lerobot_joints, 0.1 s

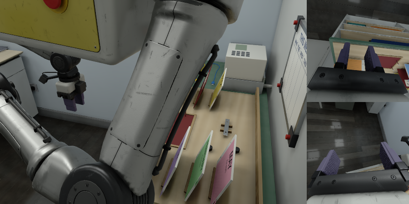R joints -34 -3 -89 105 -39 -48 150, -92 275 388, 20 81 -55, 88 10 47, 94. L joints 25 65 -89 129 28 -67 -4, 195 284 241, 0 0 -100, 99 15 0, 36. Torso joints 718. Base. Camera -336 -356 721, 73 43 -52, 50 -87 -2
{"right_j1.pos": -34.3, "right_j2.pos": -2.8, "right_j3.pos": -89.3, "right_j4.pos": 105.0, "right_j5.pos": -39.2, "right_j6.pos": -47.7, "right_j7.pos": 149.9, "right_grip.pos": 100, "left_j1.pos": 25.1, "left_j2.pos": 65.3, "left_j3.pos": -89.2, "left_j4.pos": 129.0, "left_j5.pos": 28.4, "left_j6.pos": -66.7, "left_j7.pos": -3.6, "left_grip.pos": 39, "t1.pos": 717.7, "forward.pos": 0.0, "left.pos": 0.0, "turn_left.pos": 0.0}

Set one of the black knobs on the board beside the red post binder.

{"right_j1.pos": -34.3, "right_j2.pos": -2.8, "right_j3.pos": -89.3, "right_j4.pos": 105.0, "right_j5.pos": -39.3, "right_j6.pos": -47.7, "right_j7.pos": 149.9, "right_grip.pos": 100, "left_j1.pos": 25.1, "left_j2.pos": 65.3, "left_j3.pos": -89.2, "left_j4.pos": 129.0, "left_j5.pos": 28.4, "left_j6.pos": -66.7, "left_j7.pos": -3.6, "left_grip.pos": 39, "t1.pos": 717.7, "forward.pos": -1.1, "left.pos": 0.0, "turn_left.pos": -7.0}
